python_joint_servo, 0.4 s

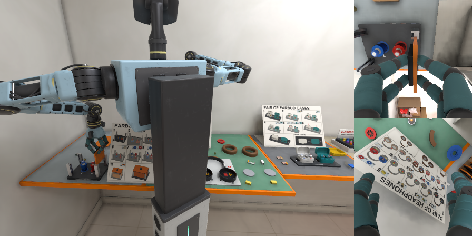R joints 109 94 -90 129 -79 105 127, 332 -360 380, 0 0 -100, 0 100 0, 112, tips 19 -66 131, 19 66 131, -19 66 131, -19 -66 131. L joints 75 67 -107 131 -117 73 -57, 327 230 142, 1 3 -100, -59 -81 -3, 7, tips 19 11 130, 19 -13 131, -19 -12 131, -19 12 130. Torso joints 847. Base. Camera -513 275 590, 79 -50 -35, -53 -85 0
right.servo_j([1.898, 1.639, -1.571, 2.253, -1.379, 1.837, 2.210])
right.gripper.move(0.112)
right.move_thumb(0.019, -0.066, 0.131)
right.move_index(0.019, 0.066, 0.131)
right.move_middle(-0.019, 0.066, 0.131)
right.move_ring(-0.019, -0.066, 0.131)
left.servo_j([1.312, 1.172, -1.867, 2.280, -2.041, 1.270, -0.996])
left.gripper.move(0.007)
left.move_thumb(0.019, 0.011, 0.130)
left.move_index(0.019, -0.013, 0.131)
left.move_middle(-0.019, -0.012, 0.131)
left.move_ring(-0.019, 0.012, 0.130)
torso.move(0.847)
base.move(0.000, 0.000, 0.000)

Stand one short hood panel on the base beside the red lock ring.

left.servo_j([1.254, 1.108, -1.931, 2.185, -2.122, 1.178, -0.973])
left.gripper.move(0.000)
left.move_thumb(0.019, -0.007, 0.121)
left.move_index(0.019, 0.018, 0.113)
left.move_middle(-0.019, 0.018, 0.112)
left.move_ring(-0.019, -0.016, 0.114)
